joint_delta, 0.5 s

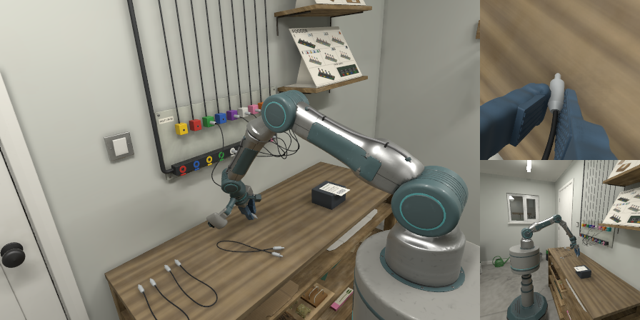R joints -1 60 84 -47 39 27, 689 -108 46, 12 -46 -88, -17 87 -47, 11. Torso joints 247. Base. Camera -81 679 716, 67 -66 -35, -72 -69 -9

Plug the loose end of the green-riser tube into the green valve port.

R554345729567280495489 B500500500
